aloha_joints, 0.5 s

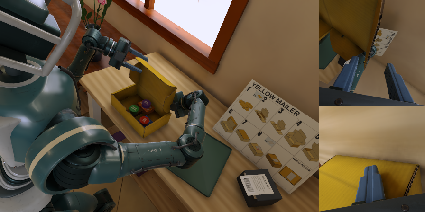R joints 73 24 -81 58 -63 74 -153, 551 -62 52, -18 63 -75, -11 -78 -62, 0. L joints 32 13 -18 135 -140 84 -66, 453 39 281, 66 -67 -33, 44 -1 90, 46. Torso joints 356. Base. Camera -23 -463 773, 56 42 -71, 73 -66 18
[0.567, 0.220, -0.317, 2.355, -2.445, 1.475, -1.156, 0.41, 1.274, 0.425, -1.416, 1.008, -1.102, 1.288, -2.670, 0.00, 0.356, 0.000, 0.000, 0.000]

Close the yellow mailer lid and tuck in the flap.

[1.219, 0.111, -0.598, 1.847, -2.175, 2.012, -0.625, 0.41, 1.274, 0.425, -1.416, 1.008, -1.102, 1.288, -2.670, 0.00, 0.356, 0.000, 0.000, 0.000]
